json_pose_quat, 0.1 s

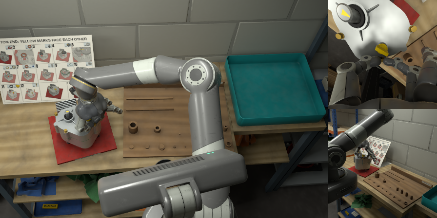R 553 293 162, 0 0 -100, 58 -82 0, 4, tips 0 -15 157, 30 108 169, 0 12 159, -30 109 169. Base. Camera -229 240 1441, 52 -15 -84, -21 -98 4
{"arm": {"position": [0.553, 0.293, 0.162], "rotation": [0.001, -0.953, -0.302, -0.002], "gripper": 0.004, "thumb": [0.000, -0.015, 0.157], "index": [0.030, 0.108, 0.169], "middle": [0.000, 0.012, 0.159], "ring": [-0.030, 0.109, 0.169]}, "base": [0.000, 0.000, 0.000]}

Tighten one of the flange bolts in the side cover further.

{"arm": {"position": [0.553, 0.292, 0.155], "rotation": [0.002, -0.971, -0.239, 0.000], "gripper": 0.000, "thumb": [0.000, -0.004, 0.151], "index": [0.030, 0.106, 0.170], "middle": [0.000, -0.006, 0.150], "ring": [-0.030, 0.106, 0.171]}}
